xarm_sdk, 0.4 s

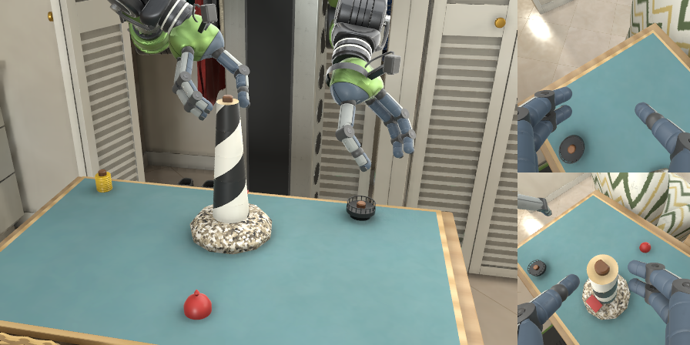R 476 97 240, 41 55 -72, 82 -57 3, 55, tips 0 -37 146, 12 35 147, -12 36 147. L 445 345 176, 32 49 -81, 84 -54 1, 72, tips 0 45 145, 12 -44 147, -12 -44 147. Base. Camera 1209 408 499, -85 -29 -43, -32 95 0
right.set_servo_cartesian([476.5, 97.3, 239.7, 177.8, -43.5, 56.4])
right.set_gripper_position(370)
right.move_thumb(0.0, -36.5, 145.6)
right.move_index(11.5, 35.4, 146.5)
right.move_middle(-11.5, 35.6, 146.6)
left.set_servo_cartesian([444.5, 345.5, 175.5, 179.3, -35.8, 57.8])
left.set_gripper_position(483)
left.move_thumb(0.0, 44.8, 145.3)
left.move_index(11.5, -43.7, 146.8)
left.move_middle(-11.5, -44.1, 146.9)
base.move(0.0, 0.0, 0.0)

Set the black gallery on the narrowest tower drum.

right.set_servo_cartesian([446.5, 26.6, 245.2, 178.5, -38.9, 44.7])
right.set_gripper_position(352)
right.move_thumb(0.0, -34.6, 145.6)
right.move_index(11.5, 32.7, 146.5)
right.move_middle(-11.5, 32.7, 146.5)
left.set_servo_cartesian([360.2, 289.5, 116.3, 179.5, -35.2, 60.9])
left.move_thumb(0.0, 44.7, 145.3)
left.move_index(11.5, -44.5, 146.8)
left.move_middle(-11.5, -44.4, 146.9)
base.move(0.1, 0.0, 0.0)
